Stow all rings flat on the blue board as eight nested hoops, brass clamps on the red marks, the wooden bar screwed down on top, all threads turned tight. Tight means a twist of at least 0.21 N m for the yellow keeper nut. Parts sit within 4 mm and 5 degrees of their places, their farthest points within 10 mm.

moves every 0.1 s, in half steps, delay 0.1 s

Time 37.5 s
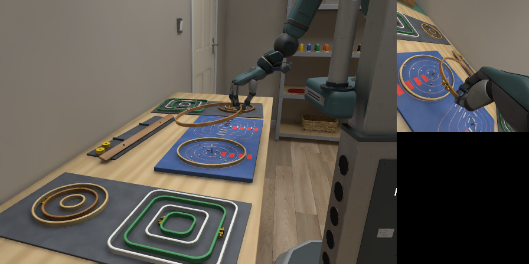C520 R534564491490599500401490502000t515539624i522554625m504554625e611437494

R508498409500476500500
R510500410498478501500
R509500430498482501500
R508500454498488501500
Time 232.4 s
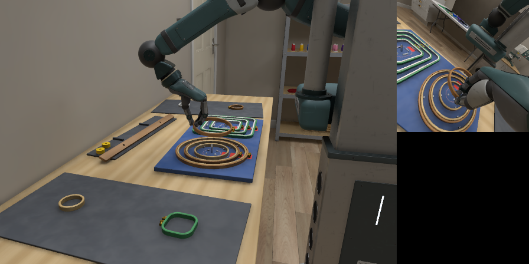C520 R496570471503599510598500480000t515538625i522553625m505553625e545479462

hold
hold
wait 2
R500512500502502499500
R500526500504504499500
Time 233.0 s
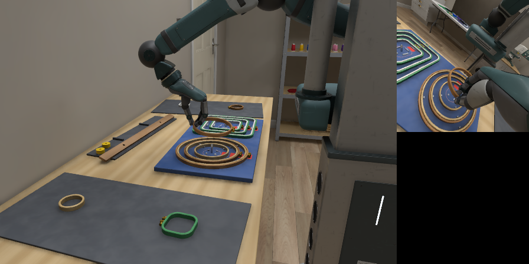C520 R496570471503599510598500480000t515538625i522553625m505553625e545479462

R501546502506508498500
R501560504506508500500
R501556502504506500500
R500544500503504501500
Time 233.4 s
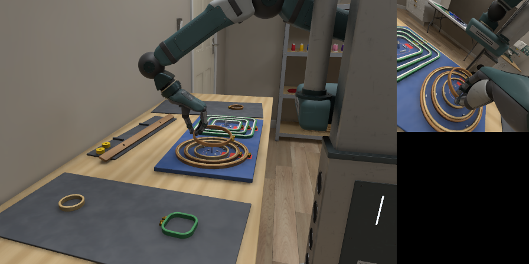C520 R496578471504599514597499476000t515538625i522553625m505553625e543485463

R500534500502502499500
R501528502
R499520503499500498500
R499514503499500498500t501512496i499493497m500494497
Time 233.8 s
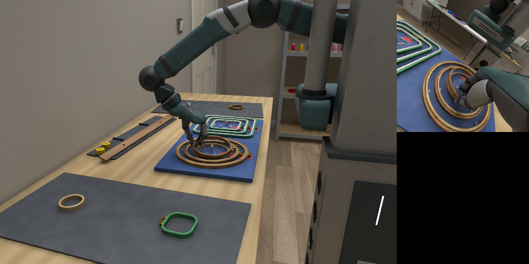C520 R496587471505599515596499473000t515538625i522553625m505553625e541490463

R498508501t500504499i500498499m500498499
Rt500499500i500501500m500502501
Rt500497500i500504500m500504501
Rt500496500i500505500m500506501
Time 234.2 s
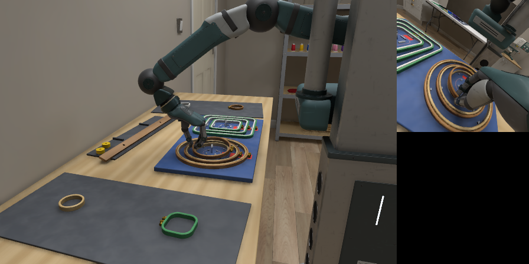C520 R496589472506599515596498473002t515536625i522554625m505553625e540493463

Rt500496499i500507500m500509501
Ri500504501m499510502
Rt500499499m499510502
Ri499500500m499509502
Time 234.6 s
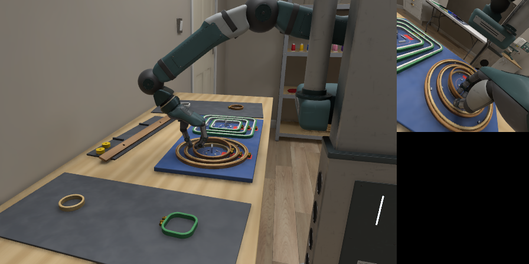C520 R495589472506599515596499473010t515533625i522560625m505556623e540493463

R502492499t500501500i499500500m499504502
R504480499m500498500
R513478495500498500500m500496499
R525486492498496501500m500497499
